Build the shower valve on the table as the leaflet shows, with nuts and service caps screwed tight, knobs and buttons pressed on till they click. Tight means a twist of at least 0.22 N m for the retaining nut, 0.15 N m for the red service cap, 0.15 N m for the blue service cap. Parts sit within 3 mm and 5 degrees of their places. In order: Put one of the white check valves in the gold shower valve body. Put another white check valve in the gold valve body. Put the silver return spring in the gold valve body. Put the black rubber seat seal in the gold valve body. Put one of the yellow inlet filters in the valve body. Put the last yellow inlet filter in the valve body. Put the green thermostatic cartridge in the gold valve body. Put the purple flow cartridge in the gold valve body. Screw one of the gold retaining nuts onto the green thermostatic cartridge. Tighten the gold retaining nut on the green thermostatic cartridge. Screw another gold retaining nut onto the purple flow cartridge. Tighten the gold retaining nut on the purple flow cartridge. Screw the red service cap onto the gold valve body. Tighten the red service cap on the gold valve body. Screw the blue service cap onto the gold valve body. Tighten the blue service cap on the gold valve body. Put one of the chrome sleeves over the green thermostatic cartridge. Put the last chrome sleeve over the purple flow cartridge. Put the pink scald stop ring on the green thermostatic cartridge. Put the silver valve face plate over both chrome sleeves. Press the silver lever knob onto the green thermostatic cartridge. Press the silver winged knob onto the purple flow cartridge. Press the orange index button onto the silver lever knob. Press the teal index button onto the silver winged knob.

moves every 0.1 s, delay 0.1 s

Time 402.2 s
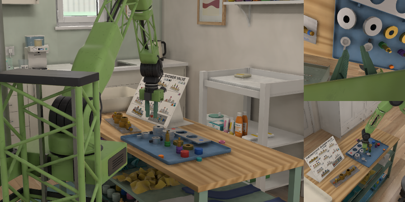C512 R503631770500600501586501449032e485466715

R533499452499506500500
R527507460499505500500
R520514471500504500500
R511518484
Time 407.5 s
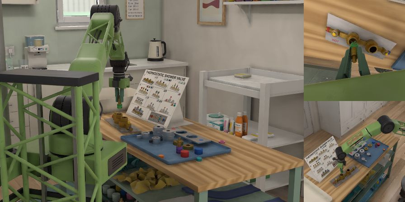C512 R454633857500600500586500448017e448513757

R499510500
hold
hold
hold
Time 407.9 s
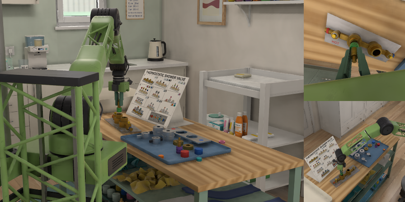C512 R453636857500600500586500448017e448514757

R501503500
R500507500
R500508500
R500506500
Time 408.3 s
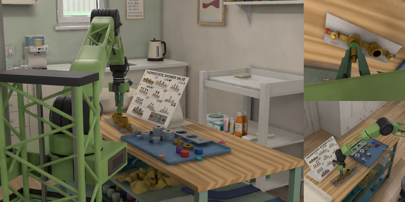C512 R453638857500600500586500448017e448516758

R500503500500496500500
R500502500500492500500
R500502500500490500500
R500502500500489500500
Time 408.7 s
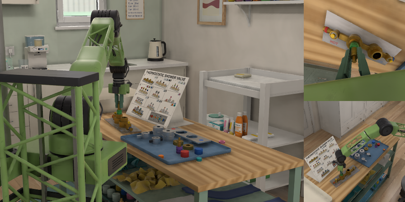C512 R453639857500600500590500457017e448516758

R500502500500490500500
R500502500500490500500
R500501500500492500500
R501502500500495499500
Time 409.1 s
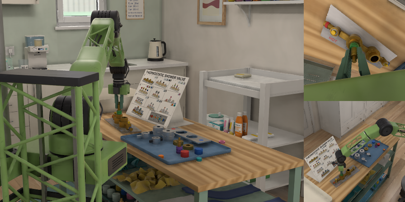C512 R453640857500600500595500470017e448517758

hold
hold
hold
R500505501500500500500
R500511501
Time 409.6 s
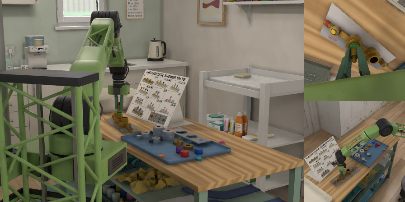C512 R453640857500600500596500472017e448518759

R501512500
R501508500501500500510
R501503500501500500506
hold
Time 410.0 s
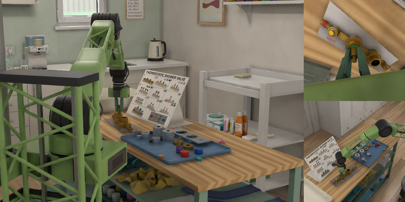C512 R454645857500600500596500472021e448520759

R499500500
hold
hold
hold
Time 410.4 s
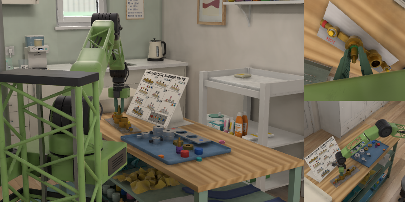C512 R453645857500600500596500472023e448520759

R500487500
R501472499
R503455495500501500500
R506448489500503500500
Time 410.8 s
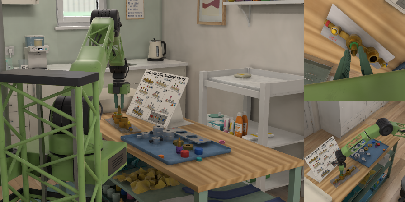C512 R454634857500600501596500472023e448513756

R514454474499504500500
R523467459499505500508
R529483450500506500500
R531493446500506500509
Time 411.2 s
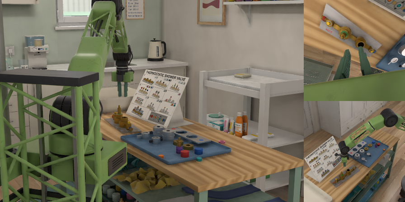C512 R463619841500600501594500465030e454492745

R531499445499506500500
R531501445499506500500
R531502444499507500500
R531502444499507500500
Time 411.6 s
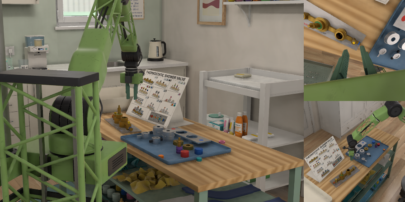C512 R476619817500600501590500456032e462478733

R531503445499507500500
R531502445500507500500
R531502445500507500500
R531502445499507500500
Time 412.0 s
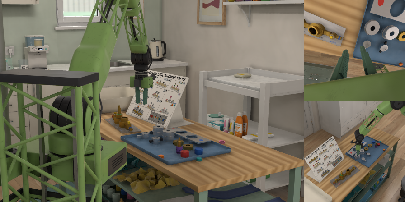C512 R490620793500600501585501447032e471468722

R531502445499507500500
R531502445499507500500
R531501445499507500500
R531502445499507500500
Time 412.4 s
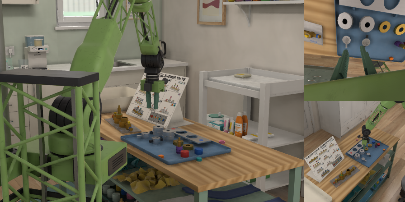C512 R504621770500600501578500438032e482460711

R531502445499507500500
R531502445500506500500
R531503445500506500500
R531505445499506500500
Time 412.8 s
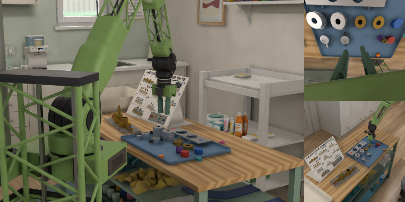C512 R517622746500600501572501431032e493455700

R529511448499506499500
R527517452499505499500
R520524464499504500500
R513529477500503500500
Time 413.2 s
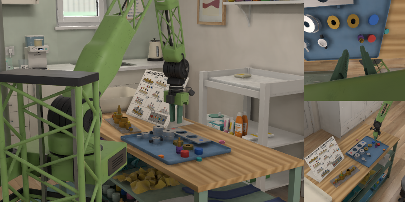C512 R529629726500600500566500425032e506457694

R506527489500502500500
R502520496
R500510499
R500503500
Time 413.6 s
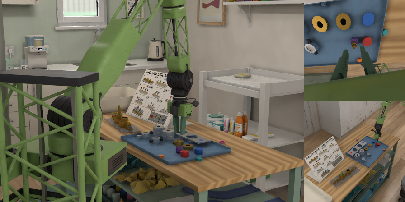C512 R530638723500600500565500424032e512463698

R500500500
hold
hold
hold
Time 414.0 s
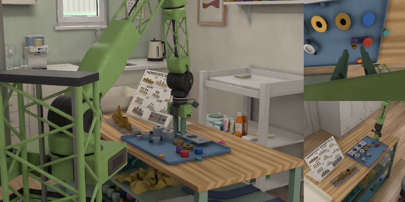C512 R530638723500600500565500424032e512463698

R500511501
R501522501
R501526501
R500523500
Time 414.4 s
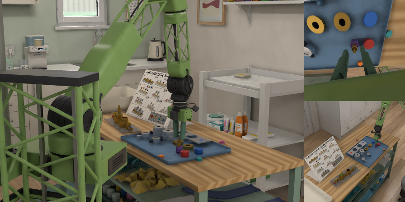C512 R530645723500600500565500424032e515469702

R500517500
R500512500
R500505499
hold
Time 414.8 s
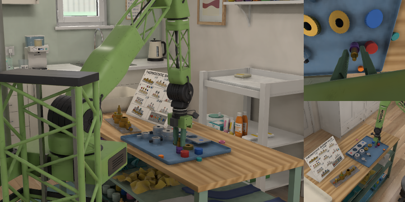C512 R530651723500600500565500424032e518474706

hold
R500500500500500500477
hold
hold
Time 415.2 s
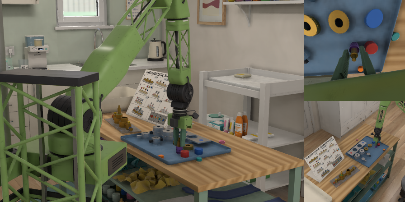C512 R530651723500600500565500424018e518474706

hold
hold
hold
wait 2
R499488501
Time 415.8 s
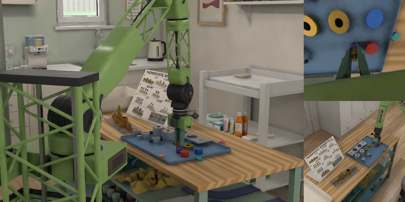C512 R530651723500600500565500424017e518474706

R497475505
R488468518500498500500
R480470534500497500500
R474477546499496500500
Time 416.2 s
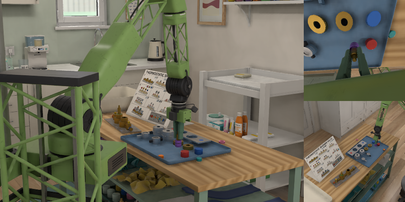C512 R527641728500600501566500425017e508465703

R471484549500496500500
R470491551500496500500
R469492551500496500500
R469493552501495500500
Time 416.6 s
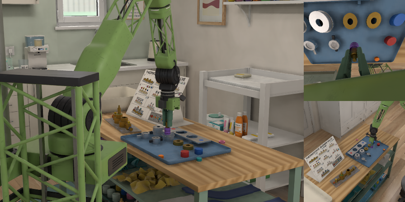C512 R514634749500600499571499429017e493465711

R470493552501495500500
R470494551500495500500
R470494552500496501500
R470494552501495501500
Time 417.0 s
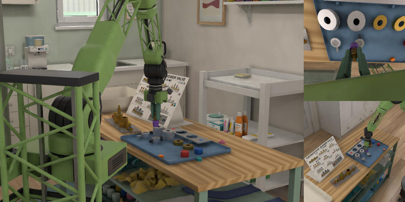C512 R501632772500600499576499435017e480468720

R470493551501495500500
R469493551501495500500
R469493552500495500500
R470493552500496500500
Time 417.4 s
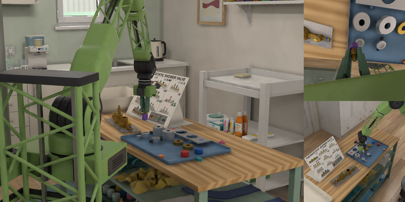C512 R488629794500600500580500440017e470474728

R470493551501496500500
R470495551501495500500
R470495551501496500500
R470499550501496500500
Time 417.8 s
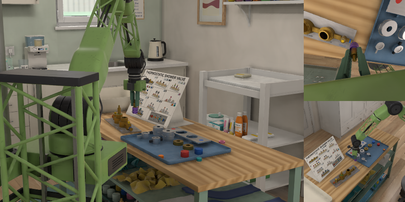C512 R474626816500600500584499446017e460482737

R473504547501496500500
R479513538500497500500
R485520526
R492520514501499501500
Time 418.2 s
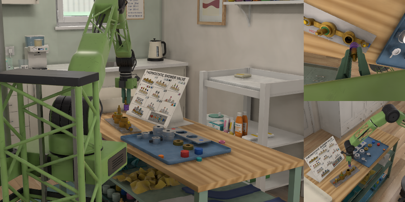C512 R463629835501600499587499450017e454495746

R498517505
R501510500
hold
hold
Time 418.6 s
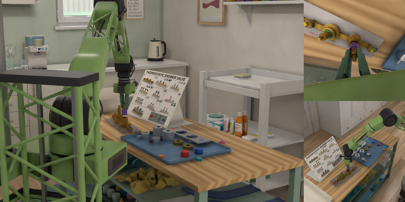C512 R462635837500600500587500451017e454498748

hold
R499503500
R499507499
R499507500
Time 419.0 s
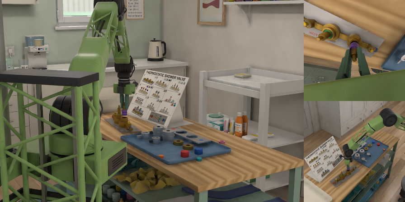C512 R462636837500600500587500451017e454499748

R500505500500499500500
R500503500500496499500
R500502500500492499500
R500501500500490500500
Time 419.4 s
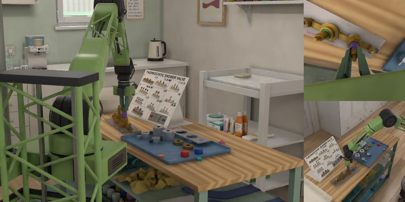C512 R462638837500600500589500454017e453500749

R500501500500490500500
R500502500500490500500
R500502500500490500500
R500502500500492500500
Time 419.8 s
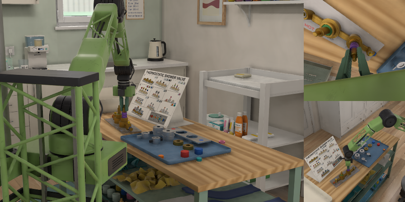C512 R462639837500600500595500469017e454500749

R500502500500495500500
hold
hold
hold
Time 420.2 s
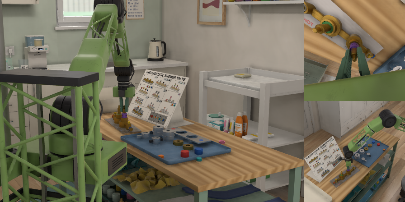C512 R462640837500600500597500475017e454500750

R500506500
R500512500
R500513500
R500510500
